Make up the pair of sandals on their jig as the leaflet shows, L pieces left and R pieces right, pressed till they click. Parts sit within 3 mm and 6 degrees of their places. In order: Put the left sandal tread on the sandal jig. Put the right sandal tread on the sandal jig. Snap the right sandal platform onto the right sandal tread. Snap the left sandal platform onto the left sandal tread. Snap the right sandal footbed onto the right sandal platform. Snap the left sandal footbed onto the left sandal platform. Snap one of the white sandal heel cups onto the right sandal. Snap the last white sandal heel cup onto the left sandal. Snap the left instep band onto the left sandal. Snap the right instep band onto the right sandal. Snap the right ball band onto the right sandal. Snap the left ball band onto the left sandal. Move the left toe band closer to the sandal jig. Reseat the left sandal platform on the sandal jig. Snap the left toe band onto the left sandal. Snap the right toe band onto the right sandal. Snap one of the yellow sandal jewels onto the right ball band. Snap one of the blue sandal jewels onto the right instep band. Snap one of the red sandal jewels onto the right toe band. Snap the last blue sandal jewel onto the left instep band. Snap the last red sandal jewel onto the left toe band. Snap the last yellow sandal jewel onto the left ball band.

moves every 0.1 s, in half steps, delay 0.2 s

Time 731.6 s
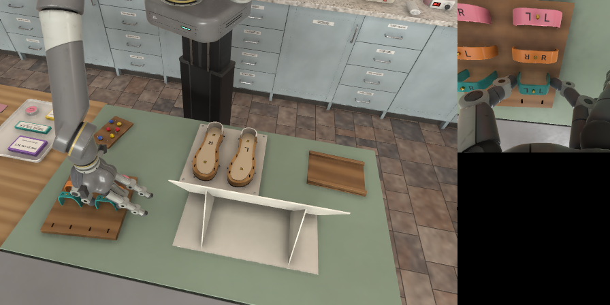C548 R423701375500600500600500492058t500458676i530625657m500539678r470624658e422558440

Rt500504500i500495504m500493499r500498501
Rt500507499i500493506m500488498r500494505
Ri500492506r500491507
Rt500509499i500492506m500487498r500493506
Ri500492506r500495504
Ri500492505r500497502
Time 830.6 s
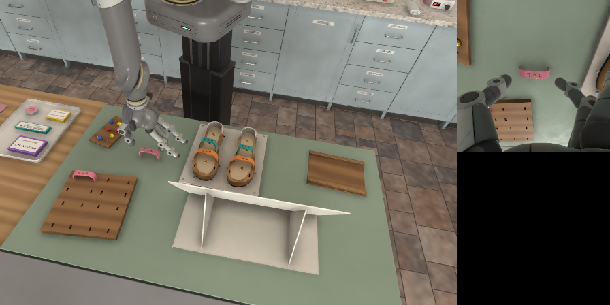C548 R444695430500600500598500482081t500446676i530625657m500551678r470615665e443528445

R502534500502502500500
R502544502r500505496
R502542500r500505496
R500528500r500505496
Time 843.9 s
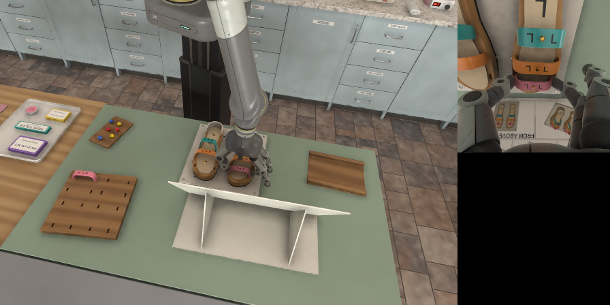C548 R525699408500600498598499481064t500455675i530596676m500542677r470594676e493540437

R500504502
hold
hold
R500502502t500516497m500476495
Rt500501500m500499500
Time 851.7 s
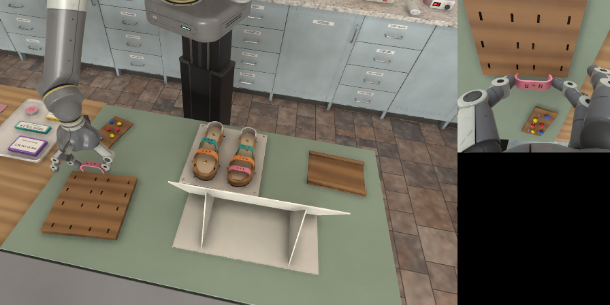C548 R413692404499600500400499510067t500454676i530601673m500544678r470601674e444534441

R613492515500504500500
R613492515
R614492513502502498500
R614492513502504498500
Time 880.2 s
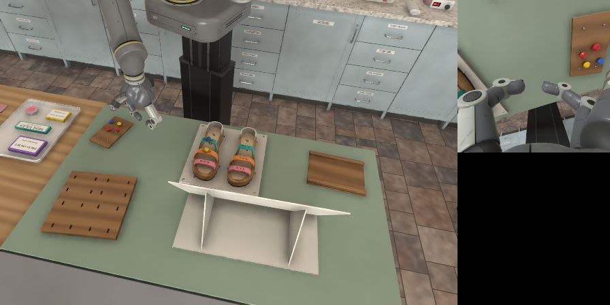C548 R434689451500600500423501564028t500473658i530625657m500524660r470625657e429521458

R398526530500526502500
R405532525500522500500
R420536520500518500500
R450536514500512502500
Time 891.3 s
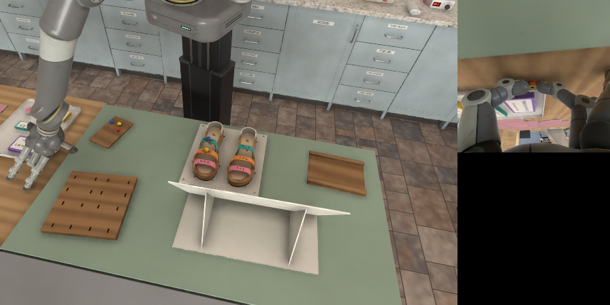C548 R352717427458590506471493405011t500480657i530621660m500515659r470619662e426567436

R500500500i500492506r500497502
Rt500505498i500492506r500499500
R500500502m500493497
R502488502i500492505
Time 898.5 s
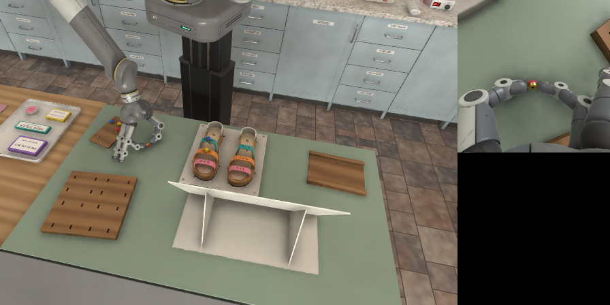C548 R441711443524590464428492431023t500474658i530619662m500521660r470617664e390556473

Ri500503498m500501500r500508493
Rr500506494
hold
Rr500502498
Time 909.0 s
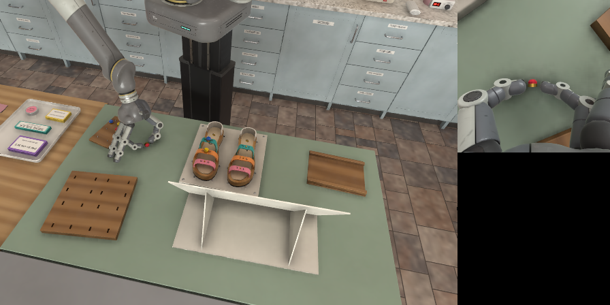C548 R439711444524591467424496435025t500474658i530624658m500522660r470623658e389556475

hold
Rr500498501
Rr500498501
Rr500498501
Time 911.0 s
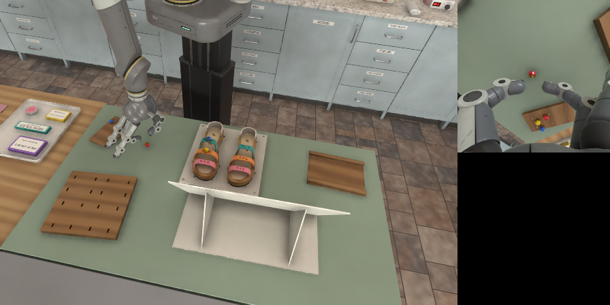C548 R440701444495600498428495431028t500473658i530624657m500524660r470623658e444533442

R502502498518498522500
R501502496518496522500
R503502496518496520500
R503506496518498522500
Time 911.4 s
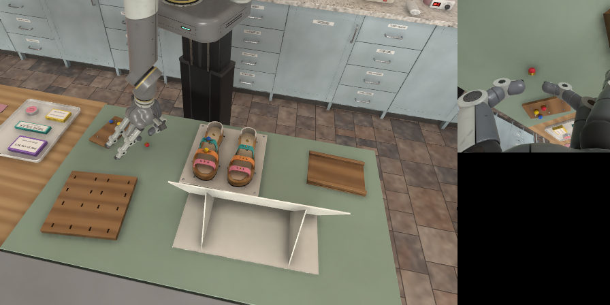C548 R440701444483598509429494430028t500473658i530624657m500524660r470623658e465535437

R500514498518498522500
R500518498516496520500
R500514498509496514500
hold
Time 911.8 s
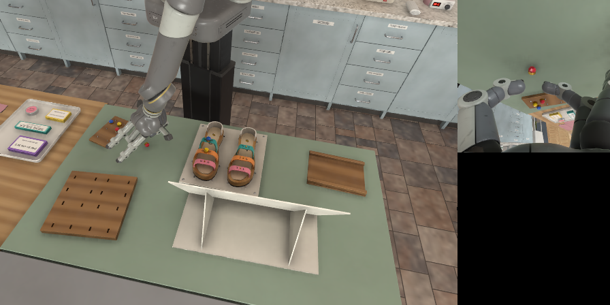C548 R440703443467592523432494427028t500473658i530624657m500524660r470623659e498548435

hold
R498500500500500500500
hold
R500502500504502503500
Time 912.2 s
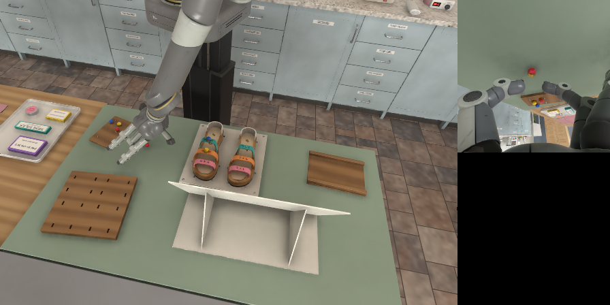C548 R440704443465590524432493427028t500473658i530624657m500524660r470623659e502550435

R502514500514512511500e543548501
R505528497521518519500e557582500
R505534495516512513500
R500530498
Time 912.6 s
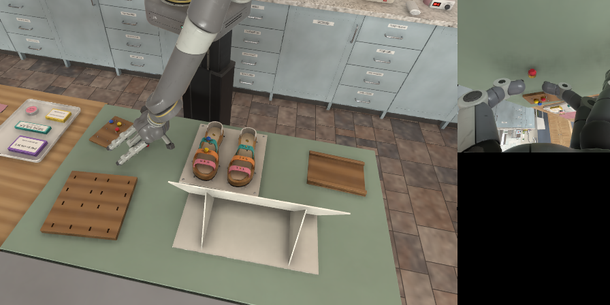C548 R440706444461586532428494431028t500473658i530624657m500524660r470623659e506555435

R497516504
hold
hold
R500500500
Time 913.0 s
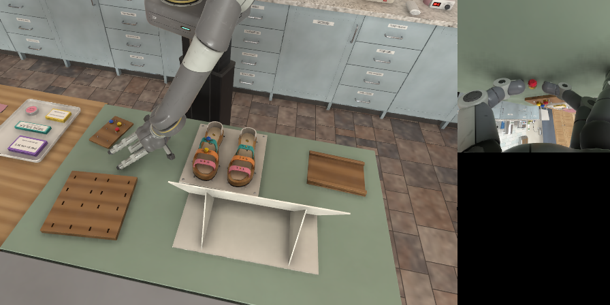C548 R440711443459583538426494433028t500473658i530624657m500524660r470623659e510565434

Rt500505500m500495500r500502498
R500502500
Rm500495500
Rt500503500m500495500
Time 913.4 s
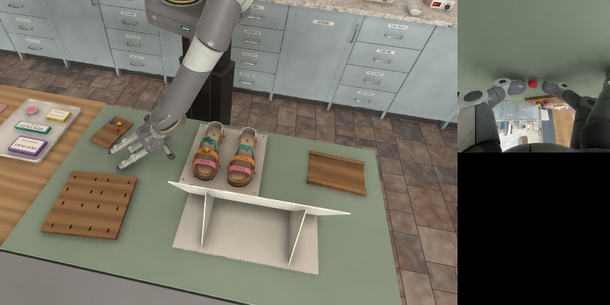C548 R440711443459583537426494433022t500476658i530624657m500521660r470622659e510565434

Rt500503500m500495500
Rt500503500m500495500
Rt500504500m500495500
Rt500504500m500495500
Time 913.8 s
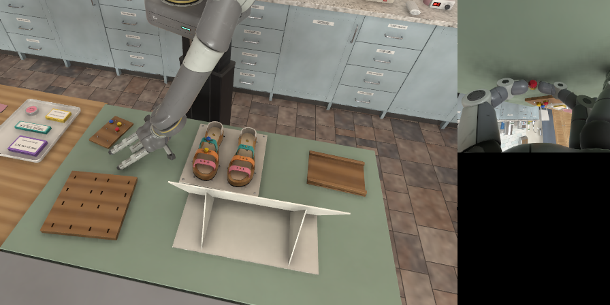C548 R440711443459583537426494433013t500479658i530625657m500516660r470622659e510565434

Rt500504500m500495500
R500500500t500500499m500498499
Rt500502498i500497502m500496497r500501499
Rt500504497i500493506m500493495r500497502
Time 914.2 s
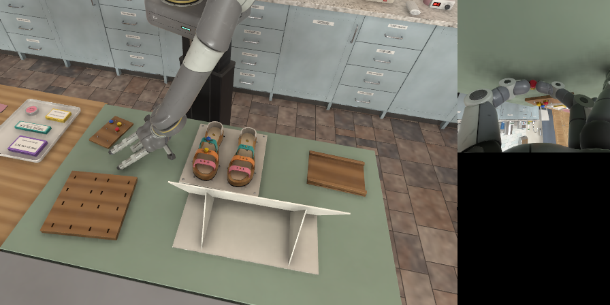C548 R441711443459583537426494433009t500481659i530624657m500513661r470622659e510565434

Rt500505497i500493506m500492496r500493506
Rt500506497i500492506m500491496r500492506
Ri500492506r500494504
R500500500502500500500i500492506r500495503
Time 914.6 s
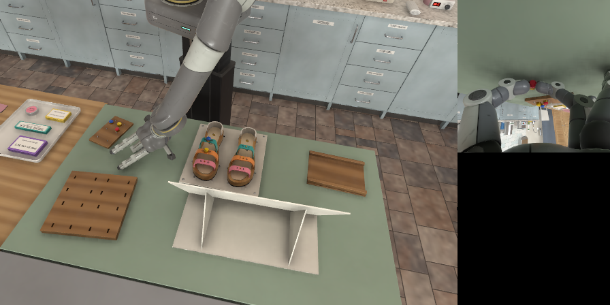C548 R440711443459583537426494433009t500481659i530622659m500513660r470615665e510565434

Ri500492506r500493504
R500502502i500492506r500492505
Ri500505496r500505496
Rr500505497
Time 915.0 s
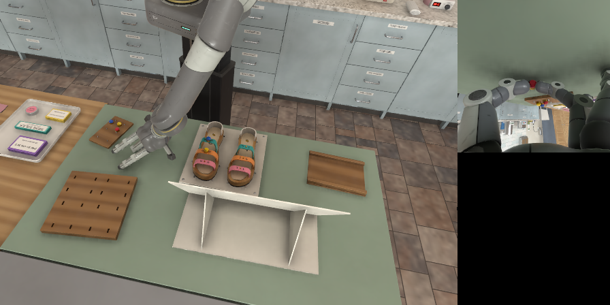C548 R440711443458583537426493433009t500481659i530619662m500513661r470606671e511565435

hold
Ri500505496r500505496
Rr500505496
Rr500505496
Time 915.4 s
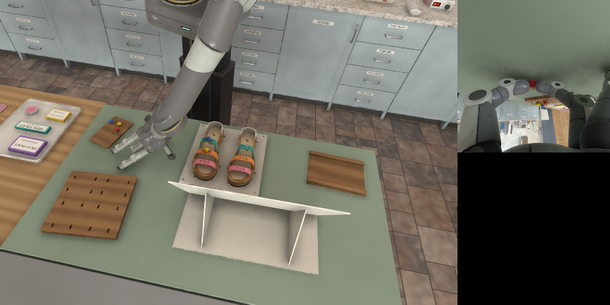C548 R440711443459583537426494433009t500481659i530625657m500513661r470612667e511566435

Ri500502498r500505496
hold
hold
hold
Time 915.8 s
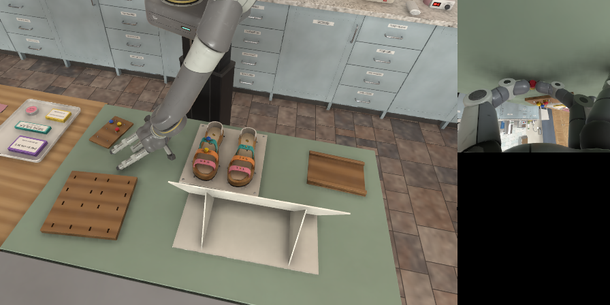C548 R440711443459583538426494433009t500481659i530628654m500513661r470618662e511566435

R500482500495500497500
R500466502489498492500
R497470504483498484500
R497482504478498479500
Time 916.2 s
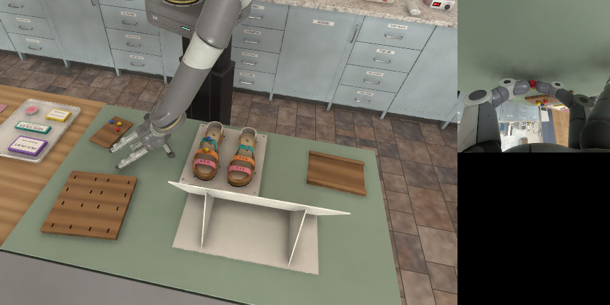C548 R441707443461586534427493432005t500482658i530628653m500510659r470618662e508559435

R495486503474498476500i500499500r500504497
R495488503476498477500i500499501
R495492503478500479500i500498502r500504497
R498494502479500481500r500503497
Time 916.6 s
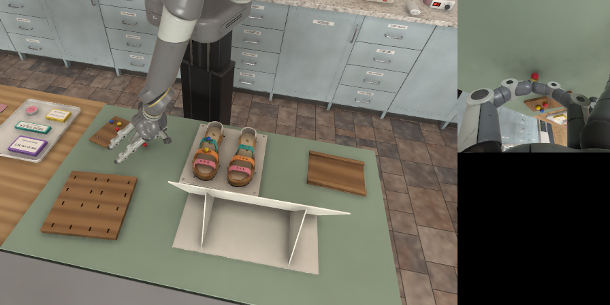C548 R440704443475595517427493432000t500486656i530627654m500506657r470621660e484543434

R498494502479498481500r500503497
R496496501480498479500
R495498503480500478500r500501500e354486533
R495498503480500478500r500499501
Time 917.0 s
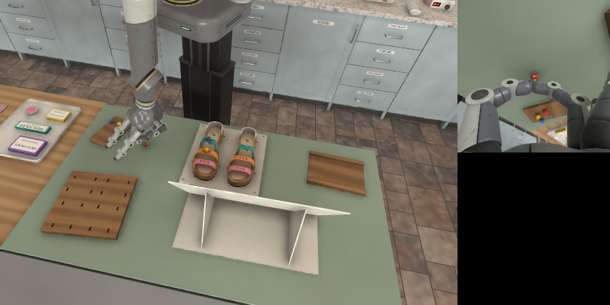C548 R440703443486599504427492432000t500486656i530626656m500506657r470624657e463537436

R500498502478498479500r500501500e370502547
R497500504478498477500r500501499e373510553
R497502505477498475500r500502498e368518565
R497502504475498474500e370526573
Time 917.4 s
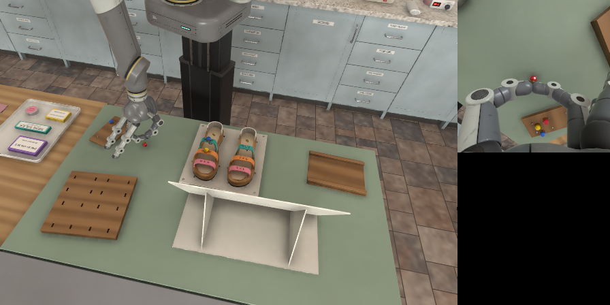C548 R440703444504599486427493432000t500486656i530626656m500506657r470625656e429536446

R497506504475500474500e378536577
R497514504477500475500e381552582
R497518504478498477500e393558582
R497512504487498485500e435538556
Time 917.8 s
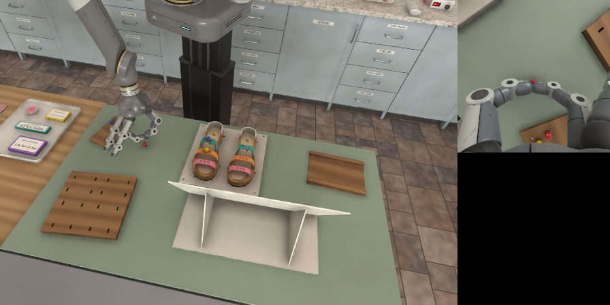C548 R439704444521593469426494433000t500486656i530626656m500506657r470626655e404543462

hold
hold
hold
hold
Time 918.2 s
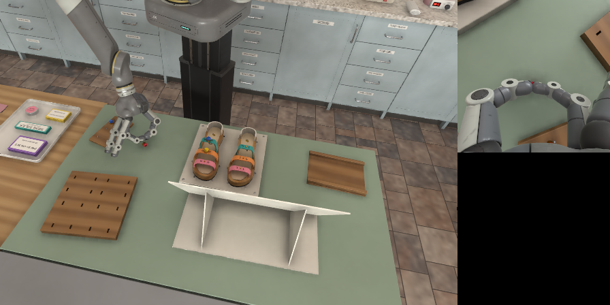C548 R439705444527589463427494432000t500486656i530626656m500506657r470626655e396548469

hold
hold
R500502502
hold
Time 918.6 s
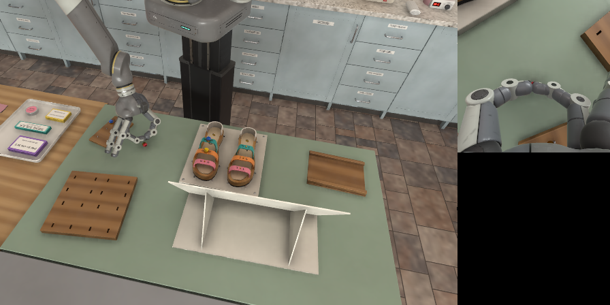C548 R439705444527589463427495432000t500486656i530626656m500506657r470626655e396548469

hold
hold
Rt500495502i500499501m500511503r500499501
Rt500487502m500519503
hold
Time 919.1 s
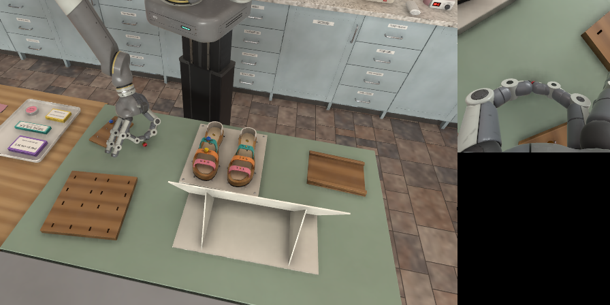C548 R439705444527589463427495432000t500486656i530626656m500506657r470626655e395548469

Rr500499501
Rt500496500
Rm500501500
hold
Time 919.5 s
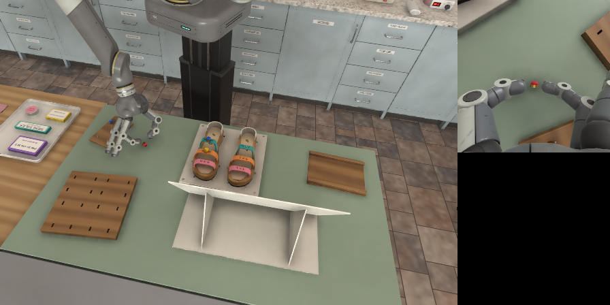C548 R439705444527589463427495432028t500473658i530625657m500525660r470625657e395548469

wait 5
R500498498
hold
hold
R500498500510502510500e536482465
R500494500519504518500
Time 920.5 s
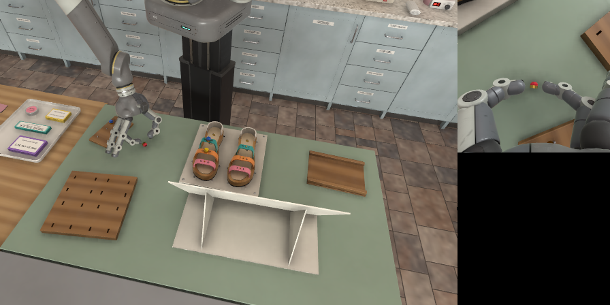C548 R439705444527589463427495432028t500473658i530625657m500525660r470625657e396548469

R503492496522504523500
R503494496524504523500
R500494498524504523500
R498492498524502523500
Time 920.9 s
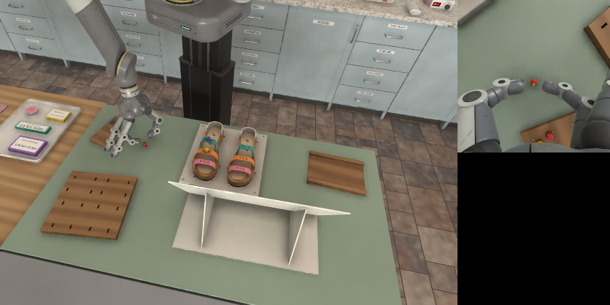C548 R439704444513597477425494434028t500473658i530625657m500525660r470625657e415540453

R501492496524502523500
R503494496524504523500
R500496498524504523500
R499496496526502524500
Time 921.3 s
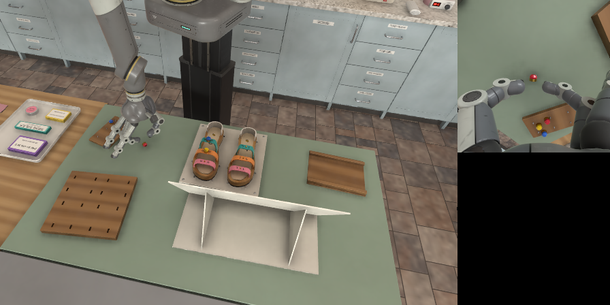C548 R439703444496600495424494435028t500473658i530625657m500525660r470625657e443535440

R501498496526502524500
R501498496526504524500
R501502496525504526500
R501508496525502526500
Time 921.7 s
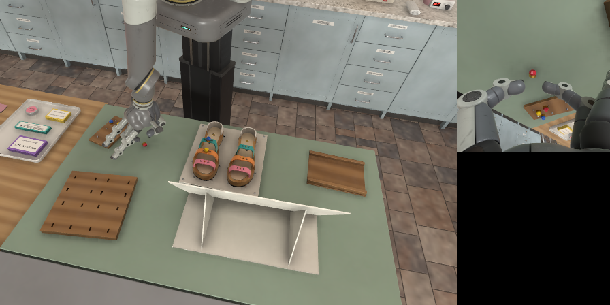C548 R438702444483598511424494435028t500473658i530625657m500525660r470625657e465537435

R500510498522502521500e591552494
R498506498512500511500e544532497
hold
R500500502502500502500
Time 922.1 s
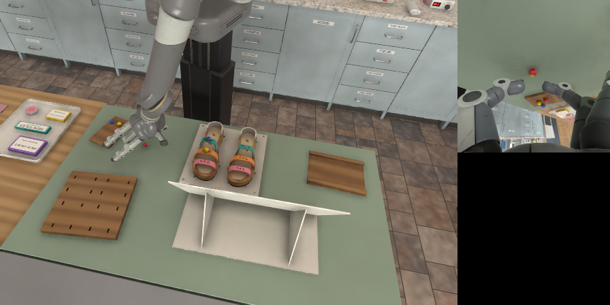C548 R438704443468591528424493436028t500473658i530625657m500525660r470625657e491548433

hold
hold
R500518500500498500500
R500534500
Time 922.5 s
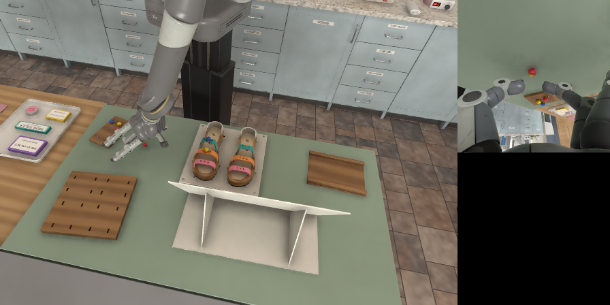C548 R438704444468590528424493436028t500473658i530625657m500525660r470625657e492548433

R502534498498498498500
R502526500
R500514502500500500500
hold
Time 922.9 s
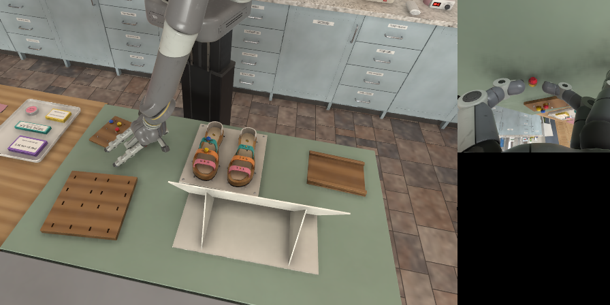C548 R438710443468591528425493435028t500473658i530625657m500525660r470625657e492553431

R500500498
hold
Rt500505500m500496500
Rt500506500m500495500
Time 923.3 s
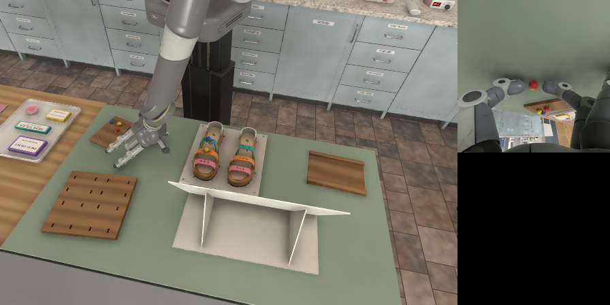C548 R438711444468590528424493435028t500473658i530625657m500525660r470625657e492555430

R498500500m500495500
Rt500504500m500495500
Rm500495500
Rt500503500m500495500
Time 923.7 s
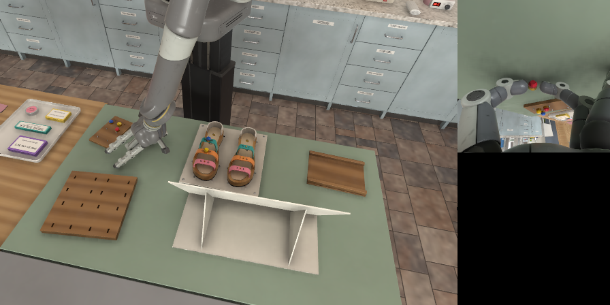C548 R438711444468590528424493435017t500478658i530625657m500519660r470625657e492555430

Rt500503500m500495500
Rt500504500m500495500
Rt500504500m500495500
Rt500501498i500499501m500498498r500499501
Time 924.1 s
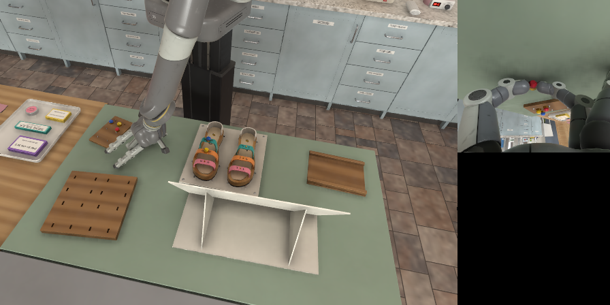C548 R438711444468590528424493435010t500481659i530625657m500514661r470625657e492555430

Rt500502497i500495504m500495496r500494505
Rt500504497i500493506m500493495r500493506
Ri500493506r500492506
Ri500492506m500492497r500492506
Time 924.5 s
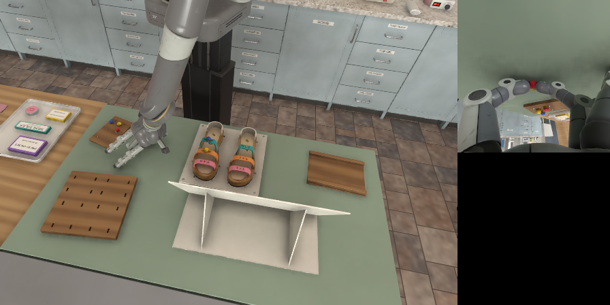C548 R438711444468590528424493435009t500481658i530622659m500513660r470622659e492555430

Rt500505497i500492506r500492506
Ri500492506r500492505
Ri500492506m500492496r500492505
Ri500505496r500505496
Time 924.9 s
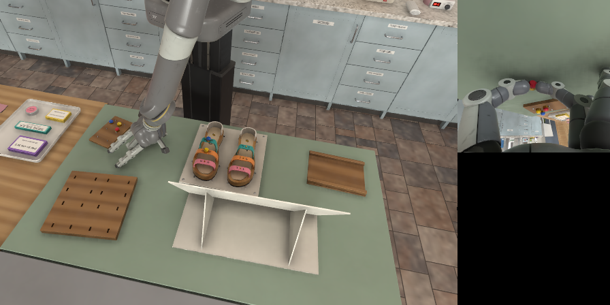C548 R438711443467590527424493435009t500481658i530617664m500513660r470611668e492555430

Ri500505496r500505496
hold
Ri500505496r500505496
Rr500505496
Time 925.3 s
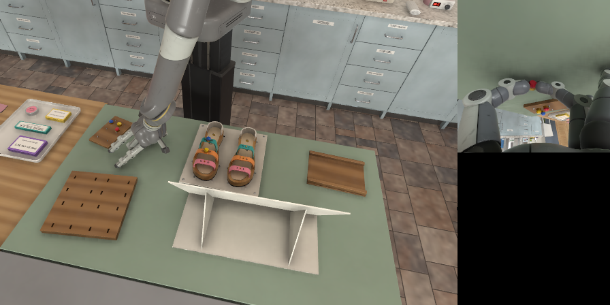C548 R438711444467590528424493435009t500481658i530620661m500513660r470613666e492555430

Ri500503497
Rr500503498
hold
hold
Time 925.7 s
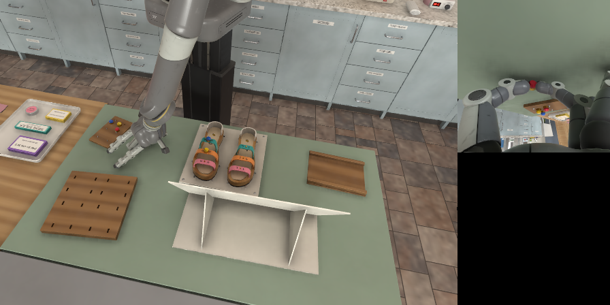C548 R438711444468590528424493435009t500481658i530623658m500513660r470617662e492555430

hold
R500490500495500497500
R500484502489500492500
R497488504481500484500
R495496505474500478500
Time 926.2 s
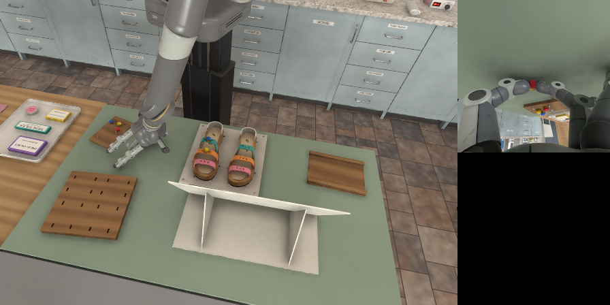C548 R438710443469592525424493435009t500481658i530624657m500513660r470619661e488552431

R493498505470500475500
R495498503470500475500e351468518
R497496504471502474500e355480527
R499498504467502473500
